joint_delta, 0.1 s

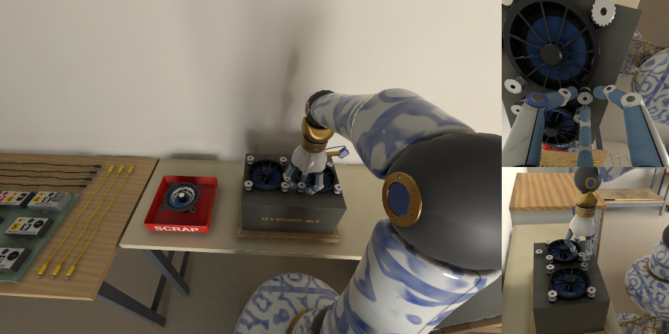R joints -9 4 -5 112 1 64 -157, 425 25 217, 0 1 -100, -94 34 0, 29, tips 0 -23 146, 20 12 146, -20 11 146. Torso joints 486. Base. Camera 20 155 711, 69 4 -73, 5 -100 0

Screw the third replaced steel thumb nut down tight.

R500500500501500499502492t500504500i496498500m504498500 B500500500
